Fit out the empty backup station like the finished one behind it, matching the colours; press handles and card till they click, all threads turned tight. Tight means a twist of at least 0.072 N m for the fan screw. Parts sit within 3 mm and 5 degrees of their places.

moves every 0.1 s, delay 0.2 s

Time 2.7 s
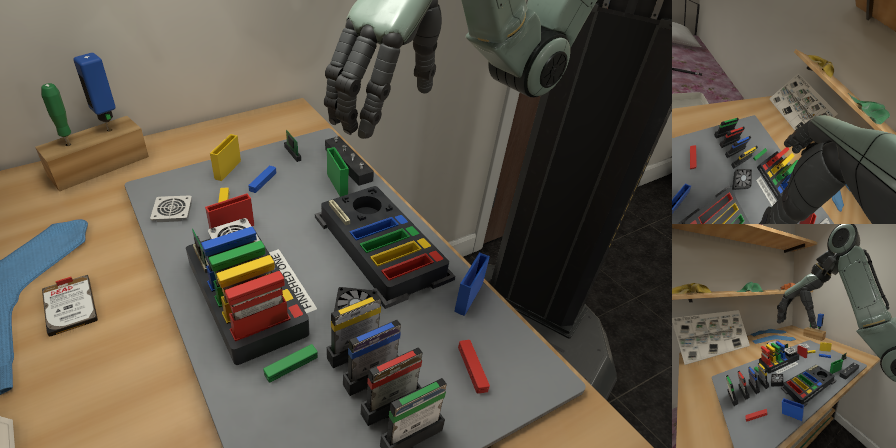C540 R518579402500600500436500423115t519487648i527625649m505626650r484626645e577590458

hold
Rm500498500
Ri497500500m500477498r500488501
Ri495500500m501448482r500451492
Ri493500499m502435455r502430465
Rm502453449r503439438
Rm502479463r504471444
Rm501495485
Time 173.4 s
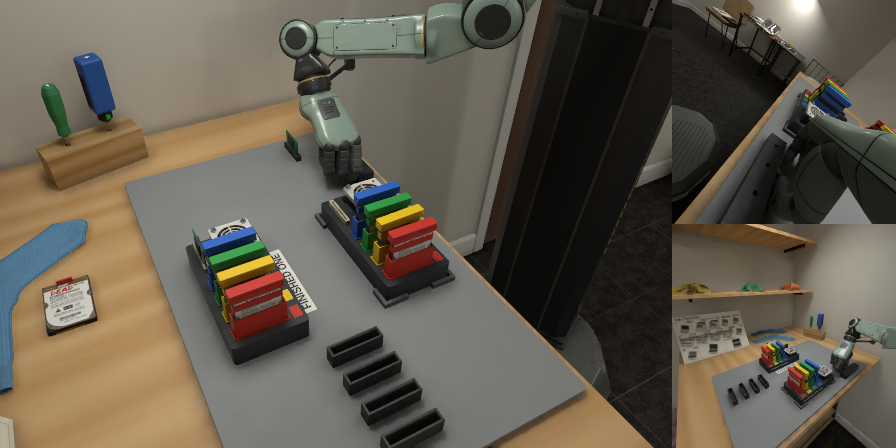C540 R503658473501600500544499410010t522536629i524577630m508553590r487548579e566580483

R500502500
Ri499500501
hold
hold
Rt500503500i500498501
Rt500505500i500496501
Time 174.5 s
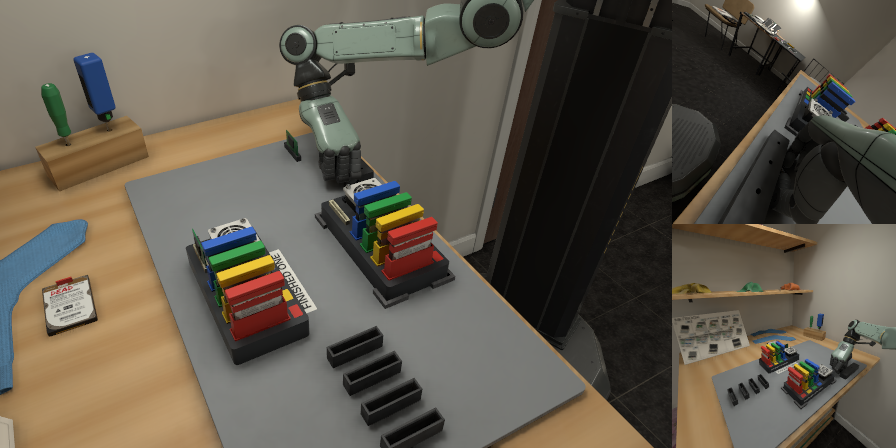C540 R503659473501600500544499410002t522541629i524571630m508553590r487548579e565580483

Rt500503500i500496501
Rt500504500i500496500
Rt500504500i500496500
Rt500504500
Rt500504500
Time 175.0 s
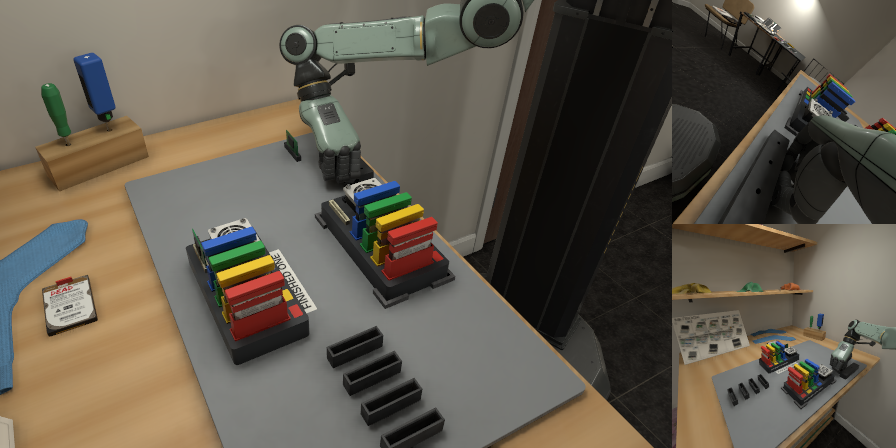C540 R503659473501600500544499410000t522544629i525565630m508553590r487548579e565580483

Rt500500499m500500499
Rt500501498i500498499m500500496r500500497
Rr500500496
Rt500503499i500497499m500500496
Rm500500496r500500497
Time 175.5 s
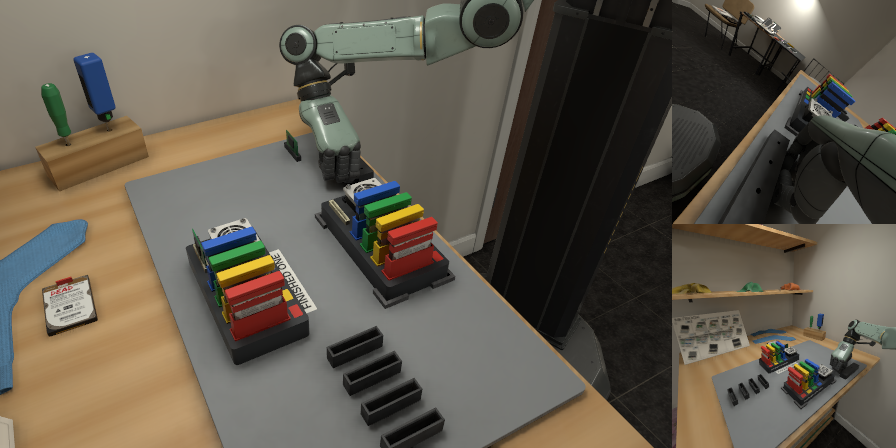C540 R503659473501600500544499410000t522546628i525563630m508553586r487548577e566580483

Rm500500496r500500497
Rm500500496r500501497
hold
hold
Rt501502499r500501499
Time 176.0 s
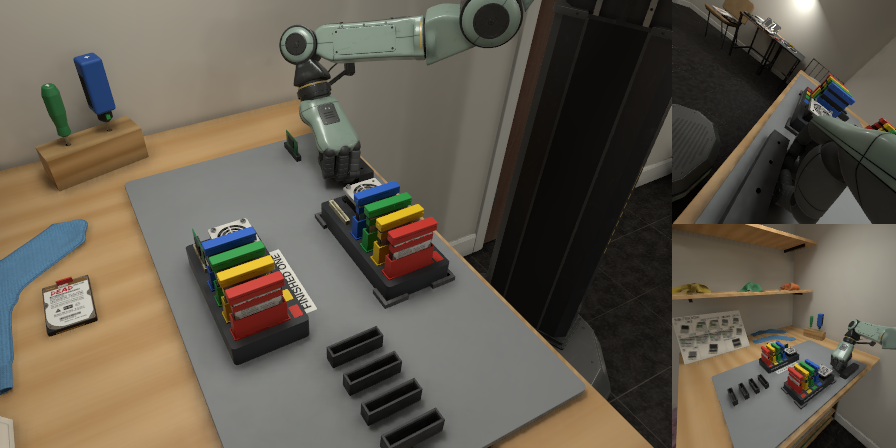C540 R503659473501600500544499410000t522546628i525563630m508553581r487549573e566580483

hold
hold
R500500500
R499498500
R499495500
R498491499
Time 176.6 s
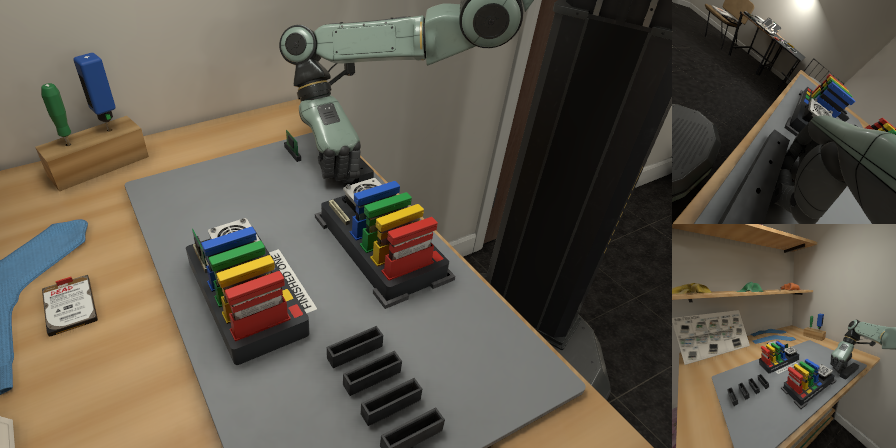C540 R503659473501600500544499410000t522546628i525563630m508553581r487550572e566580483

R498489499
R499487499500500499500
R499490499
R499495499
hold
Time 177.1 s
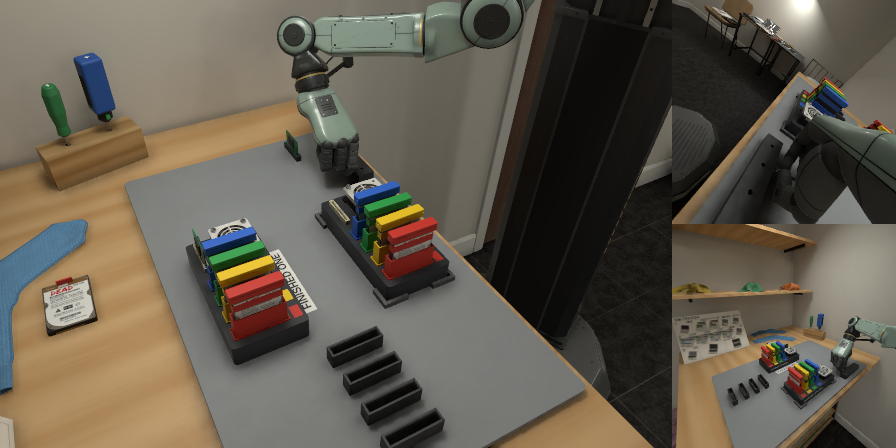C540 R502653473501600500544499410000t523546628i525563630m508553580r487550572e566580483

hold
R501494497502504497500
R502488494504510493500
R503485490506517487500
R504485487507523482500
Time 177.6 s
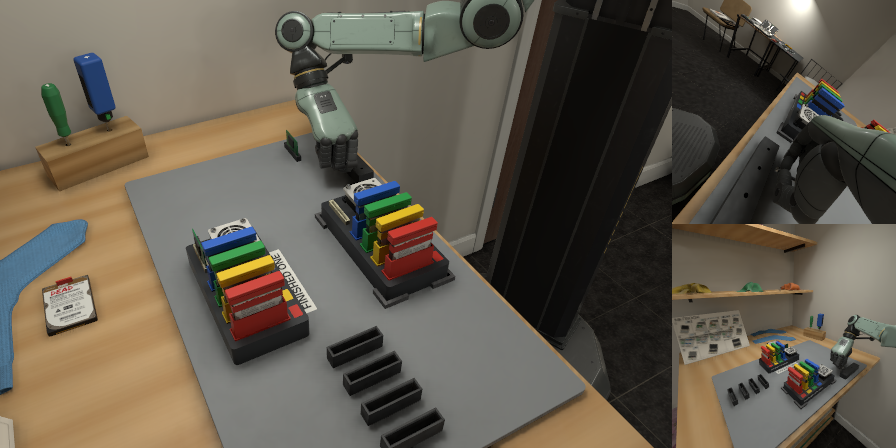C540 R502651472505600502540500408000t523546628i525563630m508553580r487550572e566580483

R503486486506526479500
R504487487504527478500
R504489487501527477500
R505491488499527477500
R506491489497527477500
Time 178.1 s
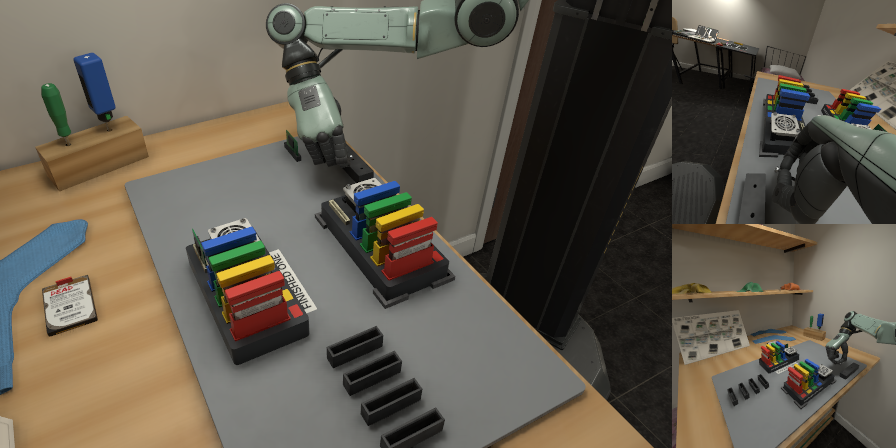C540 R505644466537593503501503400000t523546628i525563630m508553580r487550572e563578482

R507492489495527478500
R507494490493527479500
R508495490491528479500
R509495490488528480500
R510497490487527482500
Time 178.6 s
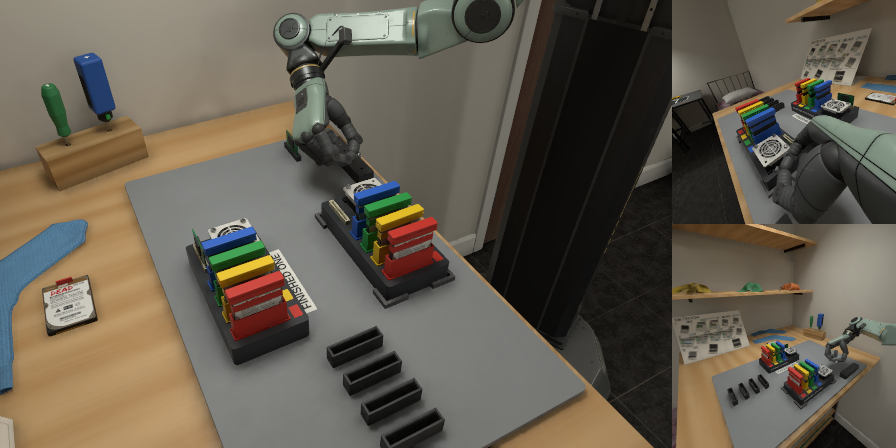C540 R509638458567568470453507412000t523546628i525563630m508553580r487550572e563579486

R511498490485527483500
R511499490483527484500
R512501490483526486500
R512503490483524488500t500502500i501497498
R509506491487518492500
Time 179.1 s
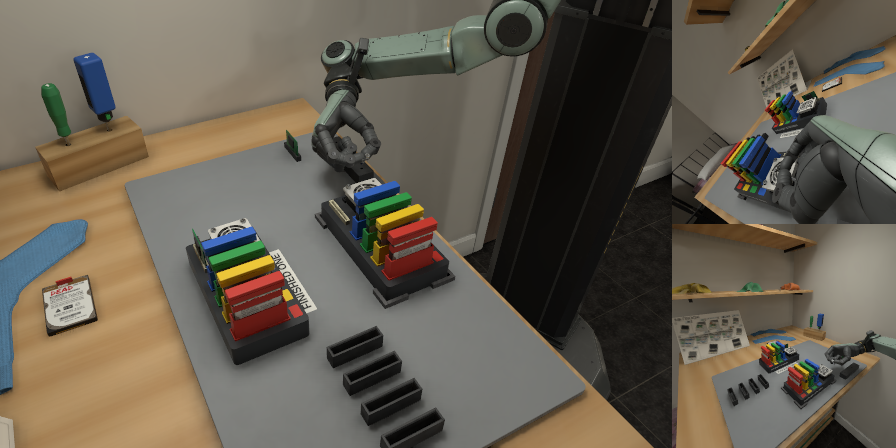C540 R514634450553527420415511448000t523546628i525563630m508553580r487550572e585587484

R506508494491512496500
R502506497495506498500
hold
hold
hold
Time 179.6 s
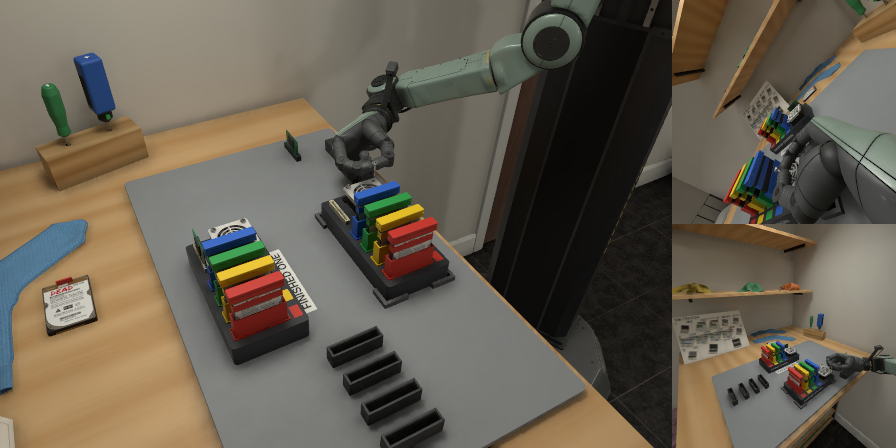C540 R517636446533506406406513468000t523546628i526563630m508553580r487550572e594589481

R502500498500501504500
R503501497499502507500
R503502497499502508500
R502502497499502507500
R501503498499501504500
